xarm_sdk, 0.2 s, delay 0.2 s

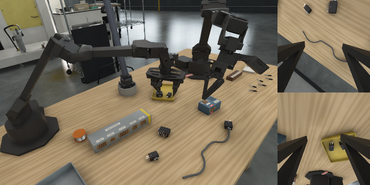R 241 76 88, -12 21 -97, -85 -53 -1, 59. L 440 72 179, 3 -40 -91, -55 75 -35, 66. Camera 724 -309 464, -76 39 -52, 50 86 -7
right.set_servo_cartesian([241.3, 76.1, 88.3, -179.4, 13.6, -58.0])
right.set_gripper_position(754)
left.set_servo_cartesian([439.9, 71.9, 179.2, -159.0, -11.8, -148.2])
left.set_gripper_position(850)

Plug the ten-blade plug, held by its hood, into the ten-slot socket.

right.set_servo_cartesian([314.6, 12.1, 89.6, -179.4, 5.0, -57.2])
left.set_servo_cartesian([439.8, 72.0, 179.1, -159.0, -11.8, -148.2])
left.set_gripper_position(847)
